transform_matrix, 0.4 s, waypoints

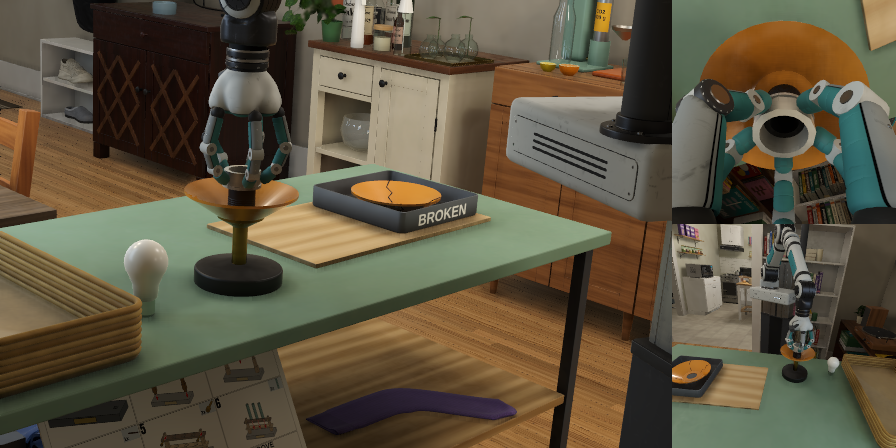R 495 443 166, 0 0 -100, -81 -58 0, 46, tips 0 -31 147, 29 -9 146, 19 25 146, -19 25 147, -30 -9 146. Camera -991 922 554, 88 -37 -28, -37 -93 7
matrix: 0.583 -0.812 -0.001 0.495 -0.812 -0.583 0.002 0.443 -0.002 -0.001 -1.000 0.166; gripper: 0.046; thumb: 0.000 -0.031 0.147; index: 0.029 -0.009 0.146; middle: 0.019 0.025 0.146; ring: -0.019 0.025 0.147; little: -0.030 -0.009 0.146

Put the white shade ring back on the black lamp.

matrix: 0.579 -0.815 0.002 0.495 -0.815 -0.579 0.004 0.442 -0.002 -0.004 -1.000 0.151; gripper: 0.031; thumb: 0.000 -0.014 0.140; index: 0.010 -0.003 0.137; middle: 0.004 0.008 0.136; ring: -0.005 0.007 0.137; little: -0.008 -0.004 0.136
